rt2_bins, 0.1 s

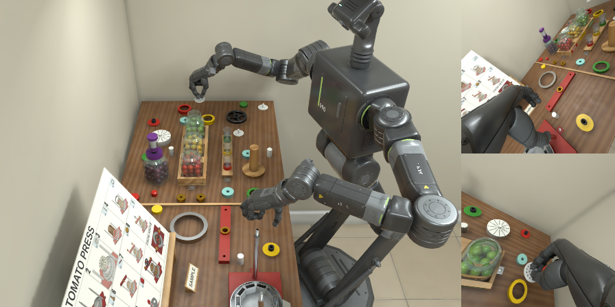R 337 -546 148, 0 -1 -100, 80 -60 1, 0, tips 15 38 124, 23 52 126, 6 54 125, -10 41 62, -22 39 56. L 396 230 207, 0 -1 -100, -70 72 -1, 60, tips 15 -9 124, 24 -85 125, 6 -85 125, -10 -40 66, -21 -39 59. Base. Camera 811 1061 1191, -28 -73 -63, -94 35 0

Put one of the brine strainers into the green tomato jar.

0 136 143 134 128 127 143 255 128 128 128 128 128 128 128 128 128 128 128 128 128 128 128 128 128 128 128 128 128 95 128 128 128 128 128 128 128 128 128 128 128 128 128 128 128 128 128 128
